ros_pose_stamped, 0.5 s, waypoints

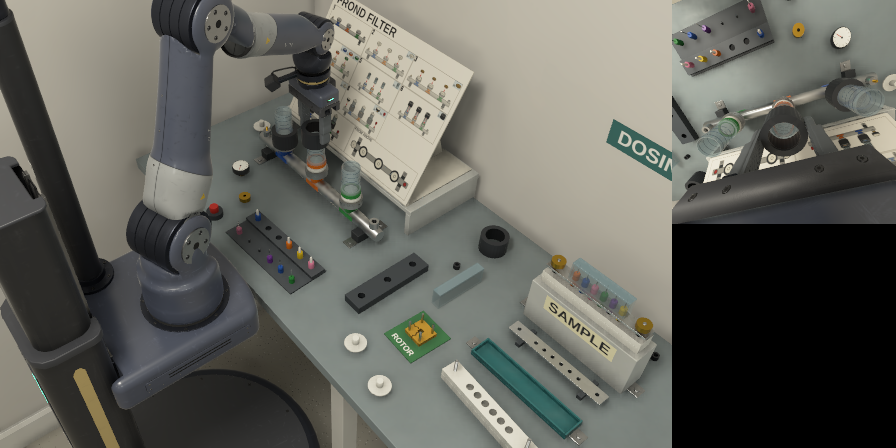R 460 134 973, 0 0 -100, 0 100 0, 57. Base. Camera -233 -850 1892, 43 57 -70, 79 -61 -1
pose: {position: {x: 0.4604, y: 0.1341, z: 0.9732}, orientation: {x: 0.001, y: -1.000, z: 0.002, w: 0.000}}
gripper: {position: 0.0575}
base: {forward: 0.0000, left: 0.0000, turn_left: 0.000}

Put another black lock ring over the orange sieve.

pose: {position: {x: 0.4604, y: 0.1341, z: 0.9552}, orientation: {x: 0.001, y: -1.000, z: 0.002, w: 0.000}}
gripper: {position: 0.0498}
base: {forward: -0.0002, left: 0.0000, turn_left: 0.000}
